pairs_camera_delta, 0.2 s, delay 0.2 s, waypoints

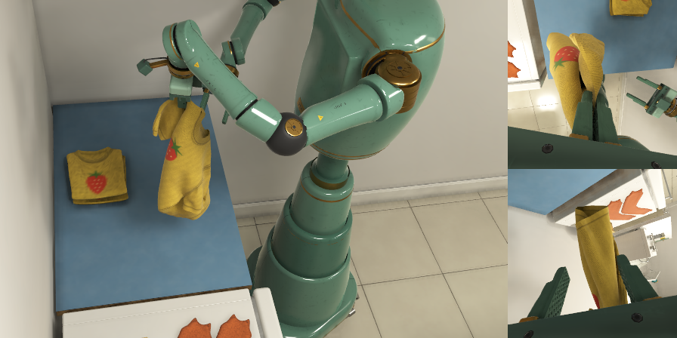R -118 -152 1846, -27 93 -25, 96 25 -11, 60. L -168 -160 1506, -10 51 85, 6 -85 52, 3. Base. Camera 1620, 10 -67 -73

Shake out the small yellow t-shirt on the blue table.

R: position x=+0 y=+1 z=-4 rotation rx=-0.8 ry=+1.4 rz=+1.7 | L: position x=-3 y=-1 z=-1 rotation rx=+0.5 ry=-2.1 rz=-3.4 grip=-3 | base forward=+0 left=+0 turn_left=+0.0
